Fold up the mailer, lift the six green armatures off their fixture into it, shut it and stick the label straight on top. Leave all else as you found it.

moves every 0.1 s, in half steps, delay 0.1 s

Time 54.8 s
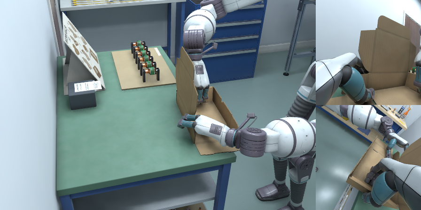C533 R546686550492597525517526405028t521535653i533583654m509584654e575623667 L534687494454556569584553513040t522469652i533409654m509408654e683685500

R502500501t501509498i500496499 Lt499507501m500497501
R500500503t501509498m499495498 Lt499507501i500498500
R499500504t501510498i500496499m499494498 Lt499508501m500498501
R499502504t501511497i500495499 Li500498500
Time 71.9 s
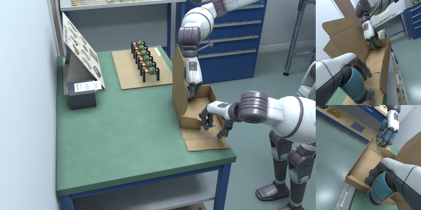C533 R540685555495597524508524403004t525539653i533563652m509564652e576623672 L557685487491598517567519428037t521470653i534413655m509413655e684664461

R502510501503488500500 L540492499496482495500t500504500i500497500m500496500
R503510502503488500500 L542494503496482495500t500501500i500499500m500499500
R503510502503488500500t500534486i498490495 L542492503496482492500t501504500i500497500m500496500
R502510504503488500500 L539492504496484492500t501501500i500499500m500499500
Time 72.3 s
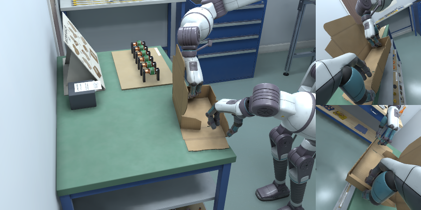C533 R540685555493597524515524404004t525540653i533564652m509563652e576623671 L565683487493599513576514436042t521473653i534411655m509410655e693665459

L532492501496486492500t500504500i500496500m500496500
R503510502503494500500 L526496504496488495500t500503500
R503514502 L533510519498490496500
R502520501 L541526532500492497500
